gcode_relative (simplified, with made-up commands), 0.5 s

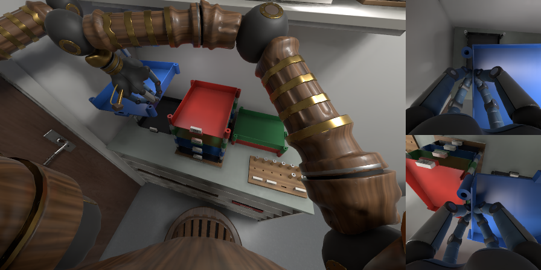R 543 250 408, 38 -28 -88, 74 66 11, 1, tips 0 -11 177, 10 3 176, 1 10 178, -10 -2 177. L 746 463 405, 41 -7 -91, 54 -79 30, 1, tips 0 10 176, 10 -1 177, 1 -10 178, -10 1 177. Base. Head 5 54. Camera 111 14 768, 59 5 -81, 9 -100 0

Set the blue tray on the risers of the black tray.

T1 G91 G1 X3.3 Y13.3 Z-24.4 A1.0 B-0.7 C-1.5 S0.0
T1 M100 (thumb) 0.0 0.0 1.0
T1 M100 (ring) -1.0 1.0 1.0
T2 G91 G1 X11.7 Y4.1 Z-24.7 A0.0 B-0.3 C-2.0 S0.0
